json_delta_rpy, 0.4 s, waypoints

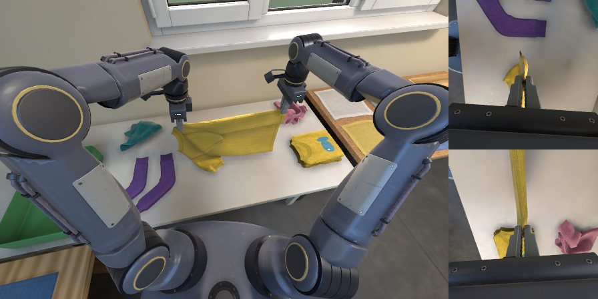R 561 -198 272, 0 -1 -100, 97 26 0, 3. L 458 184 271, -3 12 -99, 96 26 0, 4. Base. Head 3 55. Camera 45 3 728, 57 3 -82, 5 -100 0

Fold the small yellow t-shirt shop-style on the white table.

{"right": {"position": {"x": 26.7, "y": 7.2, "z": -25.1}, "rotation": {"roll": 0.0, "pitch": -0.1, "yaw": 0.1}, "grip": 0.00}, "left": {"position": {"x": 26.5, "y": 7.2, "z": -25.4}, "rotation": {"roll": 0.0, "pitch": -0.1, "yaw": 0.0}, "grip": 0.05}, "base": {"forward": -0.1, "left": -0.1, "turn_left": 0.0}}
